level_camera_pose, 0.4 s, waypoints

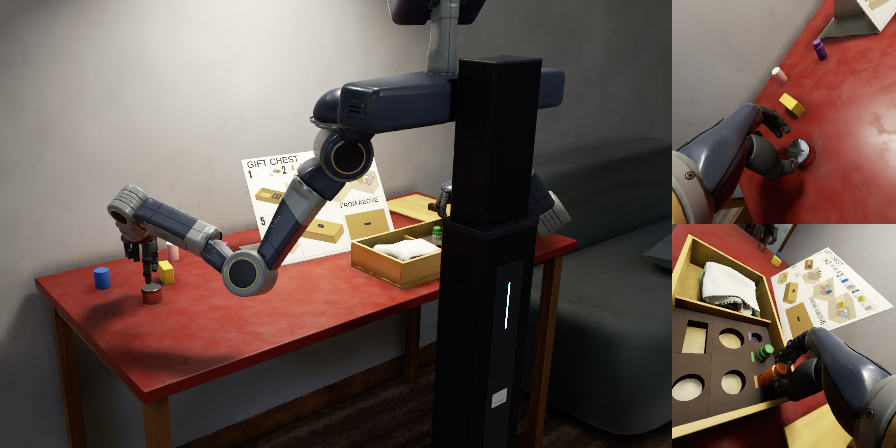R 327 608 1907, -19 98 -2, -98 -19 -9, 16, tips 15 27 124, 24 59 126, 6 57 125, -10 43 56, -22 42 51. L -432 618 1511, -1 100 6, 16 6 -99, 43, tips 15 -18 125, 24 -75 125, 6 -75 126, -10 -40 66, -21 -39 60. Base. Camera 1452, 0 31 95, 100 0 0
R582652727481598498402481491016t500500500i500500500m500500500r500500500l500500500 L392655628499600506516506401043t500500500i500500500m500500500r500500500l500500500 B500500500

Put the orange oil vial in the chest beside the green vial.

R582656726481598498402481490001t502509498i499494498m500499500 Lt500501500m500499500l501500500
